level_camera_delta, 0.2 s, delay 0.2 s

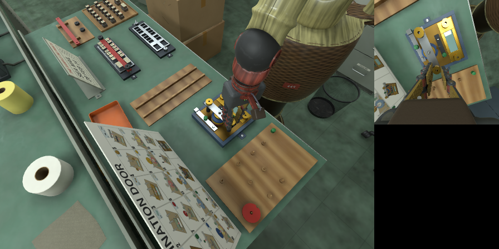R 121 536 296, 0 100 0, 95 0 31, 22. Base. Camera 635, -4 88 47, 100 4 0

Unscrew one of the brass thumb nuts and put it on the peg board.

R500500501500404500478 B500500500
